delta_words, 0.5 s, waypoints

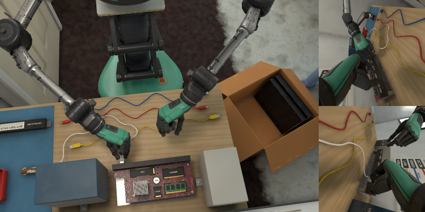R -126 947 202, 9 75 -66, 100 -5 8, 4, tips 14 33 124, 16 58 126, 7 45 63, -10 43 56, -22 42 51. L 39 889 268, 4 81 -59, 99 5 13, 17, tips 15 -25 124, 15 -69 125, 7 -43 74, -10 -40 66, -21 -39 59. Base. Camera 1004, 0 93 38, 100 0 0

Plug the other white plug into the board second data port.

R right 1 near 9 close 4t501515495i503485495m500500500r500500500l501499500 L close 1t500500500i500500500m500500500r500500500l500500500 B500500500
